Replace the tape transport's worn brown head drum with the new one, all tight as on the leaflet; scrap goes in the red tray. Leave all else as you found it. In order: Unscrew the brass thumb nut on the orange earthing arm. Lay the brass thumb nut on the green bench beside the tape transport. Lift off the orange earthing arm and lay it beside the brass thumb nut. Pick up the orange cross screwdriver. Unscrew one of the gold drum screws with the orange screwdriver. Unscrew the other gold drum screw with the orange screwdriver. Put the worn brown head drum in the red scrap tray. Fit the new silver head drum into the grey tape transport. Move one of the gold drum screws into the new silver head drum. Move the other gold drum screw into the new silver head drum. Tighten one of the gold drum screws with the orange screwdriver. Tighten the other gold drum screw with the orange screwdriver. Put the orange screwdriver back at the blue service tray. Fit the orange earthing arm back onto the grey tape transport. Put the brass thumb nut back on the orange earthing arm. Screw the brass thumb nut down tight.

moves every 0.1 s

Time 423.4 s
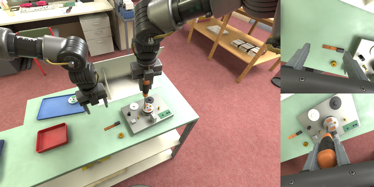C550 R504606347501600500594499533029e549506313 L449631337500600500589500546072e396536321

R499501500500446501500
R499501500500446501500e501500500
R499501500500446501500e504504503
R499501500500446501500e502501501
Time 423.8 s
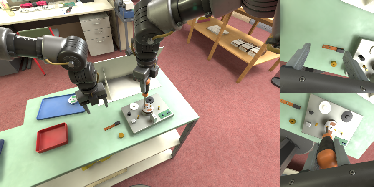C550 R504606347501600500539500592029e549506313 L449631337500600500589500546072e396536321

R500501500500446501500e503501501
R500501499500446501500e502500501
R500500499500449501500e502500501
R500497500499465501500
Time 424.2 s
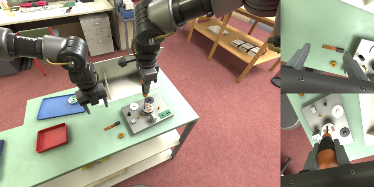C550 R504606346500600501464500593029e550506312 L449631337500600500589500546072e396536321

R500493500499481500500
R499494500500493500500
hold
R500499500500500500500
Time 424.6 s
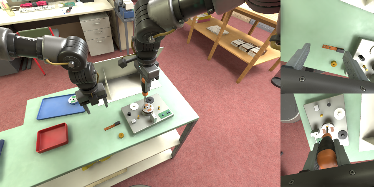C550 R504604346500600500455500589029e549504312 L449631337500600500589500546072e396536321

hold
hold
R500494499500515500500
R500489499500532500500
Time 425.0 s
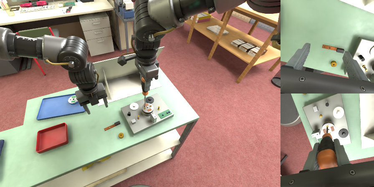C550 R503602346500600500469500595029e550504311 L449631337500600500589500546072e396536321

R501490500500544500500
R501494500500551500500
R501495501500555500500
R502495501500555500500
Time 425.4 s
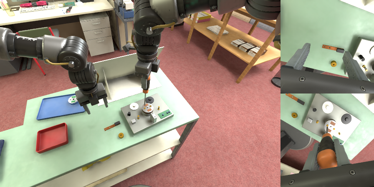C550 R504600347500600500544500590029e553507313 L449631337500600500589500546072e396536321

R502495501500555500500
R502495501500555500500
R503495501500555500500
R504496501500556500500e505502501
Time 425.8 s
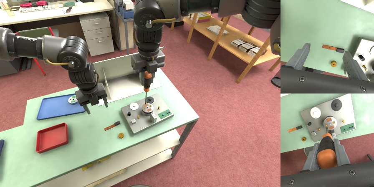C550 R505598347499600500596501526029e557511316 L449631337500600500589500546072e396536321

R504497502500555500500e502498499
R504498502500554499500e500498499
R504498502500555500500e502501501
R505499502500555500500e503499500
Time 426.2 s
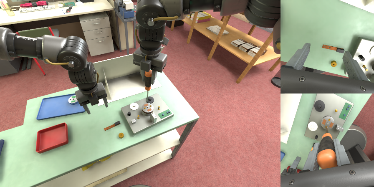C550 R507597348500600500584500446029e558511316 L449631337500600500589500546072e396536321

R505500502500554500500e503500500
R505499502500555500500e502500500
R505499502500556500500e501499500
R504500502500556500500e503500500
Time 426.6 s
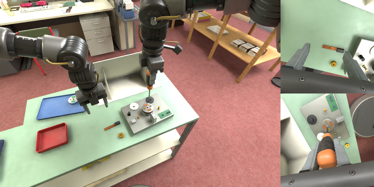C550 R509597349500600500516500401029e559511316 L449631337500600500589500546072e396536321

R504500502500554500500e503501501
R505500503500555500500e504502501
R505501503500555500500e503500500
R504502502500551500500e503502501
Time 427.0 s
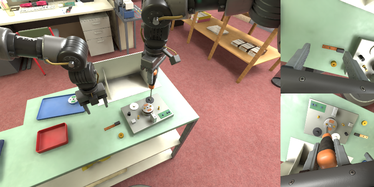C550 R511597351500600500438500421029e560511316 L449631337500600500589500546072e396536321

R502503501500531500500e503504502
R501504500500511500500
hold
hold
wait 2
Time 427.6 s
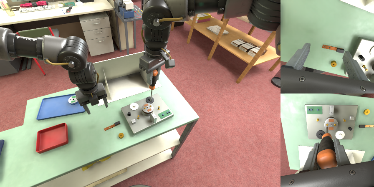C550 R511599351500600500424500434029e561513317 L449631337500600500589500546072e396536321

R500507499500516500500
R500514499500531500500
R500515499500534500500
R500514499500531500500
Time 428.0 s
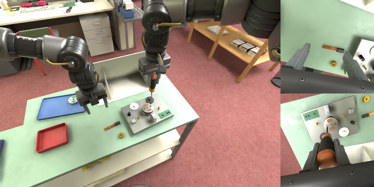C550 R511603350500600500406500466029e562518319 L449631337500600500589500546072e396536321

R500512499500518500500
R500509499e501504501
hold
R500503500
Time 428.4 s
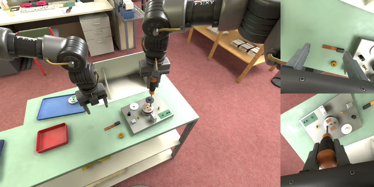C550 R512607351500600500402500481029e562521320 L449631337500600500589500546072e396536321

hold
hold
R500503499500476501500
R500503499500452501500
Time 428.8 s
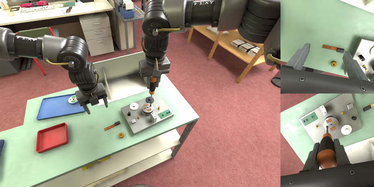C550 R512607351500600500405500468029e562520320 L449631337500600500589500546072e396536321

R500502500500443500500e496489496
R500502500499443500500
R500502500500442500500e493487495
R500502500500442500500
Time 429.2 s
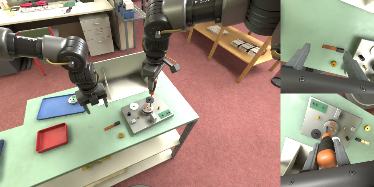C550 R512607351500600500463500407029e561515318 L449631337500600500589500546072e396536321

R500502500500443500500
R500502500500442500500
R499502500500442500500e490487493
R499502500500443500500
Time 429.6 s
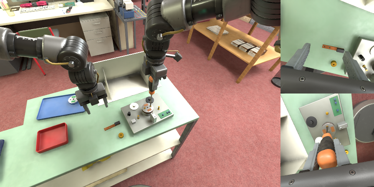C550 R512606351500600500546500411029e557509315 L449631337500600500589500546072e396536321

R499502500500443500500e494495497
R499502500500441500500e498500500
R500502501500443500500e500501501
R500502501500443500500e501501501
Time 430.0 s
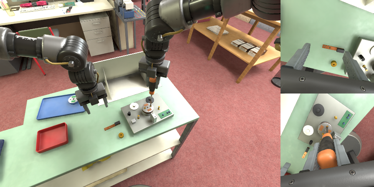C550 R512606351501600500597499478029e556508314 L449631337500600500589500546072e396536321

R500502500500443501500e502502502
R499502500500443501500e501501501
R499502500500442500500e500501500
R499502500500442500500e501501500
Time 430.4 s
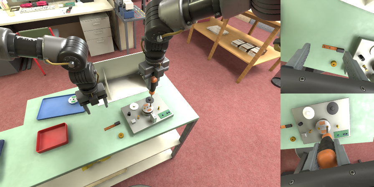C550 R511607351501600500580499559029e555508314 L449631337500600500589500546072e396536321

R500502500500442501500e501500500
R500502500499443501500e502501501
R500502500499442501500e502503502
R499502500500443501500e502502501
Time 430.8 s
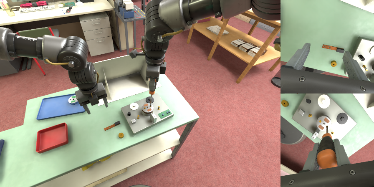C550 R511607351500600500506500600029e555507314 L449631337500600500589500546072e396536321

R499502500500443501500e501501501
R499501500500448500500e501502501
R499497500500478501500
R500493500499513501500e508505503
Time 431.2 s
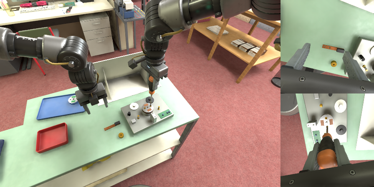C550 R511606350501600500446500584029e556507314 L449631337500600500589500546072e396536321

R500493500500539501500e509508505
R500497500500553500500
R500499500500557500500
R500500501500558500500
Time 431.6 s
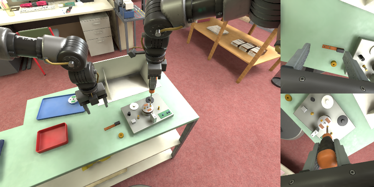C550 R511604351500600500515500599029e559512317 L449631337500600500589500546072e396536321

R500500500500559500500e504509504
R501500500500559500500
R501499500500559500500
R501500500500558500500e500504502
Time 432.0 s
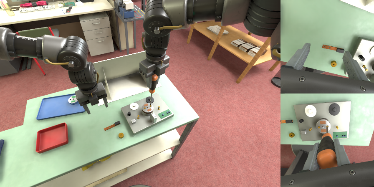C550 R511604351500600500586500550029e562517319 L449631337500600500589500546072e396536321

R500500500500559500500e499500500
R499499499500559500500e499499500
R500499499500560500500e499499500
R501500499500559500500e499500500
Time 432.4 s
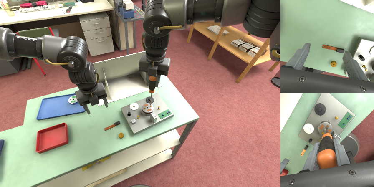C550 R511604351500600500593500464029e562517319 L449631337500600500589500546072e396536321

R501500499500559500500e499498499
R500499500500558500500e499499500
R500499500500559500500e499500500
R500500499500559500500e500500500
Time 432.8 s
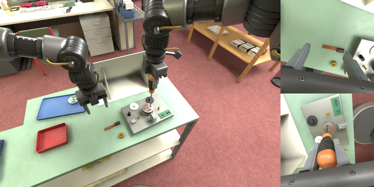C550 R512604351500600500530500405029e562517319 L449631337500600500589500546072e396536321

R500500499500559500500e500501500
R500500499500559500500e500500500
R500501499500560500500e501501500
R500502500500557501500e500500500
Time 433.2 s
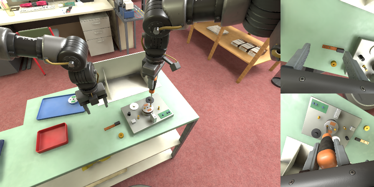C550 R512605350500600500444501417029e561517319 L449631337500600500589500546072e396536321

R500505500500545501500
R500506500500531500500
R500505500500516500500
hold
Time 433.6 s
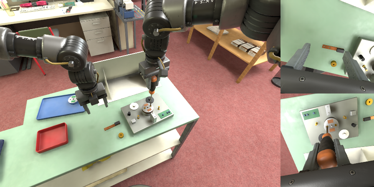C550 R511606351500600500411500454029e562519319 L449630337500600500589500546072e396536321

hold
R500502500500475500500
R500502500499450500500e496489496
R500502500499442500500
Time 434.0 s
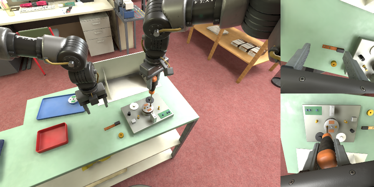C550 R511606351500600500432500427029e561517319 L449631337500600500589500546072e396536321

R500502500500440500500
R500502500500440500500e494486494
R500502500500440500500
R500502500500441500500
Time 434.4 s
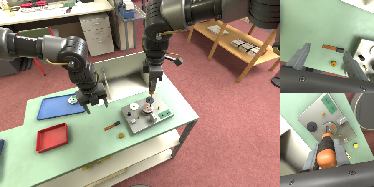C550 R512607351500600500516500401029e558511317 L449631337500600500589500546072e396536321

R500502500500441500500
R500502500500440500500
R500502500500440500500e495495497
R499502500500441500500e498500499
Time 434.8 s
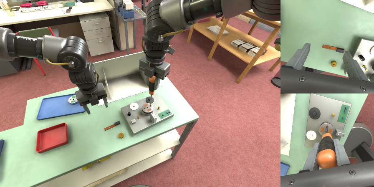C550 R512607351500600500587500450029e556508314 L449631337500600500589500546072e396536321

R499502501500441500500e501502501
R500502501500441500500e501502501
R500502501500440501500e501500500
R500502500500441501500e502501501
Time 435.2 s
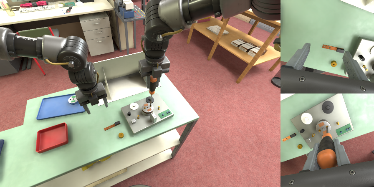C550 R511606351501600500593500536029e555507314 L449631337500600500589500546072e396536321

R499502500500440501500e502502502
R499502500500440501500e501501501
R499502500500441501500e502501500
R499502500500441501500e503503501
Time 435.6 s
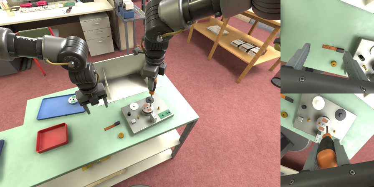C550 R511606351501600500530500595029e555507314 L449631337500600500589500546072e396536321

R499502500500441501500e502502501
R500502500499440501500e502501501
R500501500499447501500e504503502
R499497500500478501500
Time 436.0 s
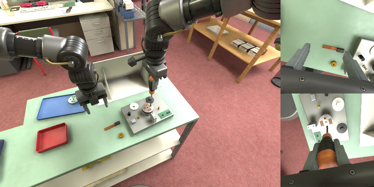C550 R511606351500600500448500585029e556507314 L449631337500600500589500546072e396536321

R499493500500513501500
R500493500500539501500
R501497500500553500500
R500499500500557500500
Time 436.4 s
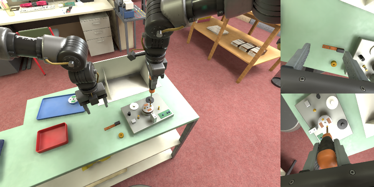C550 R511604351500600500492500600029e558510316 L449630337500600500589500546072e396536321

R500500500500559500500
R500500500500559500500
R500500500500558500500e503509504
R501500500500559500500
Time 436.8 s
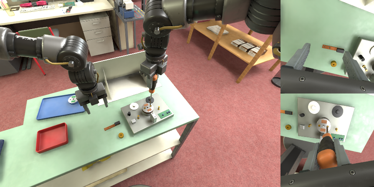C550 R511604351500600500573500568029e561515318 L449631337500600500589500546072e396536321

R501500500500559500500e501504502
R500500500500559500500
R500499500500559500500e499500500
R500499499500559500500e499497499
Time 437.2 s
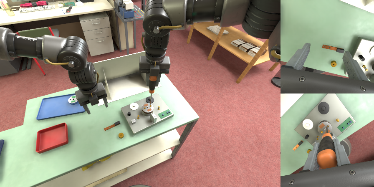C550 R511604351500600500599500485029e562517319 L449631337500600500589500546072e396536321

R500499499500559500500e499499500
R500500499500558500500e499500500
R501500500500559500500e500501500
R501499500500559500500e500498499
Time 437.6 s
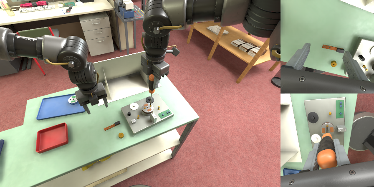C550 R512604351500600500550500413029e562517319 L449631337500600500589500546072e396536321

R500499499500559500500e500500500
R499500499500559500500e500500500
R500500499500559500500e500498499
R500501499500558500500e502501500
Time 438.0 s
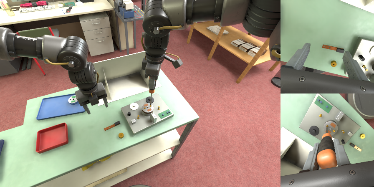C550 R512604351500600500464500407029e561516318 L449631337500600500589500546072e396536321

R500502499500557500500e501502501
R500505500500546501500e501503501
R500507500500531501500
R500505500500516500500
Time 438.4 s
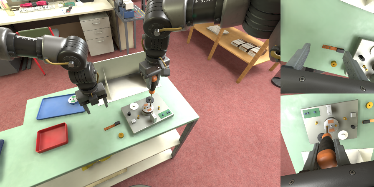C550 R512606351500600500413500451029e562518319 L449630337500600500589500546072e396536321

R500502499500505500500
hold
R500502500
R500502500499495500500
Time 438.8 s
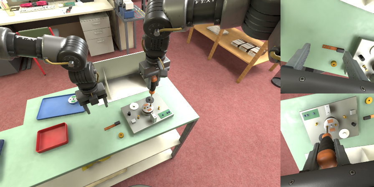C550 R512606351500600500410500456029e562518319 L449630337500600500589500546072e396536321

R500502500499474500500
R500502500500452500500
R500502499500443500500e494487495
R500502500500441500500
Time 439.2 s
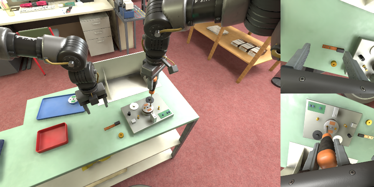C550 R512606351500600500450500413029e561515318 L449630337500600500589500546072e396536321

R500502500500441500500
R500502500500440500500
R500502500500439500500e490486493
R499502500500440500500
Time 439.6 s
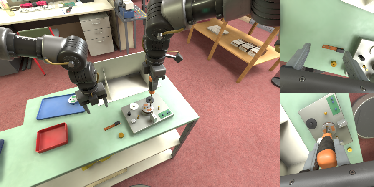C550 R512606351500600500536500407029e558509315 L449630337500600500589500546072e396536321

R499502500500440499500e493494497
R499502500500441500500e498500500
R500502501500441500500e500500500
R500502501500441501500e501501501
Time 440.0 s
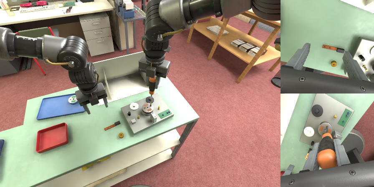C550 R511606351501600500596499471029e556507314 L449631337500600500589500546072e396536321

R500502501500441501500e502503502
R500502501500441501500e502502501
R499502500500441501500e501500500
R499502500500440501500e501500500
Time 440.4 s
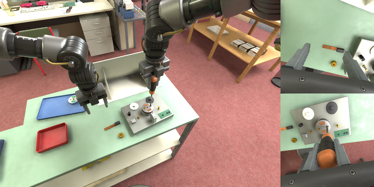C550 R511606351501600500583500556029e555507314 L449631337500600500589500546072e396536321

R499502500500441501500e501500500
R499502500500441501500e502501501
R499502500500441501500e503503502
R499502500500440501500e502502501
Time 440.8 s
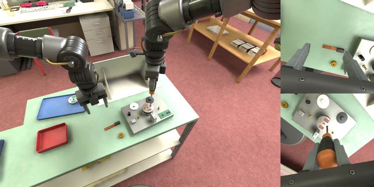C550 R511606351501600500510500600029e555507314 L449631337500600500589500546072e396536321

R499502500499440501500e501501500
R499501500499447501500e503503502
R499497499500477501500
R500493500500513501500
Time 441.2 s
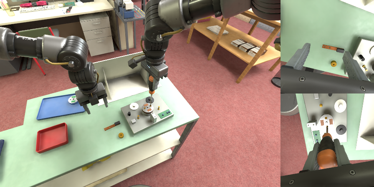C550 R511606350501600501446500584029e556507314 L449631337500600500589500546072e396536321

R500493500500538501500
R500496500500553500500
R500499500500557500500
R500500501500558500500
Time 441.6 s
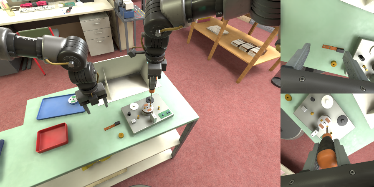C550 R511604351500600500514500599029e559511316 L449631337500600500589500546072e396536321

R500500500500559500500
R500500500500559500500e504510504
R501500500500559500500
R501500500500559500500e502504502
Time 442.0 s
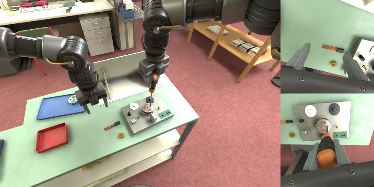C550 R511604351500600500587500550029e561516318 L449631337500600500589500546072e396536321

R501500500500559500500e501501501
R500499499500559500500e500499500
R500500499500559500500e500499499
R500499499500558500500e500500500
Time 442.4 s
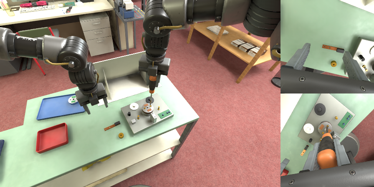C550 R511604351500600500593500463029e561516318 L449631337500600500589500546072e396536321

R501499499500558500500e499499500
R501500500500559500500e500500500
R500500500500559500500e499500500
R500500499500558500500e500501500
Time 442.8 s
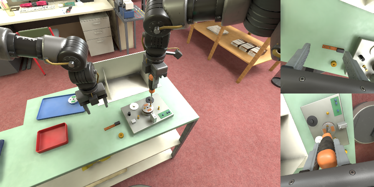C550 R512604351500600500529500404029e562516318 L449631337500600500589500546072e396536321

R500499499500558500500e500500500
R500500499500559500500e500500500
R500500500500559500500e499502501
R500503499500557500500e500501500
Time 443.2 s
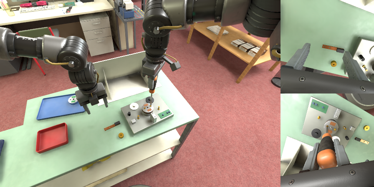C550 R512604351501600500443500418029e561517319 L449631337500600500589500546072e396536321

R499505500500544501500
R499507500500531501500e501505502
R500505500500516500500e500503501
R500502499
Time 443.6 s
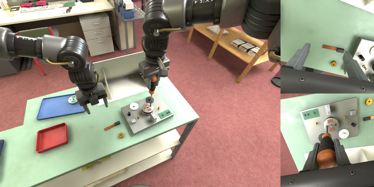C550 R511606351500600500411500455029e561518319 L449631337500600500589500546072e396536321

hold
hold
R500502500499475500500
R501502500499450500500
